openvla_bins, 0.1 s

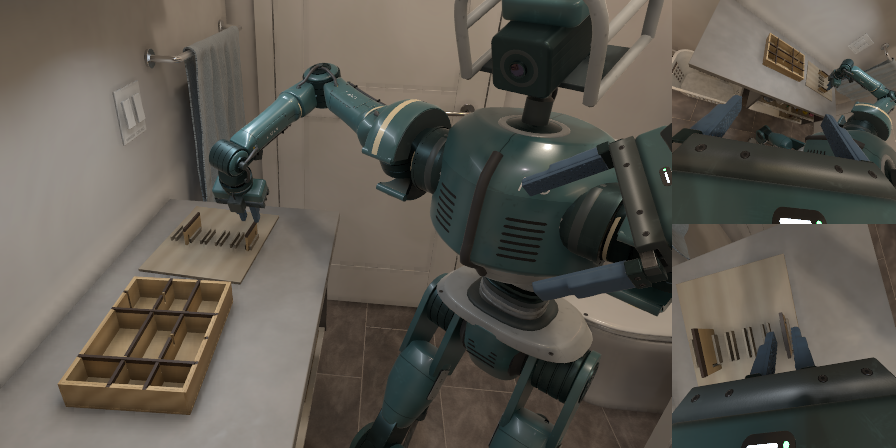R -203 -19 1133, 5 54 84, 98 11 -14, 21. L 195 8 450, -74 30 61, 15 -80 58, 110. Base. Camera 1502, 3 -87 -50

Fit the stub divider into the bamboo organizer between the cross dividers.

128 128 128 128 128 128 50 128 128 128 128 128 128 255 128 128 128
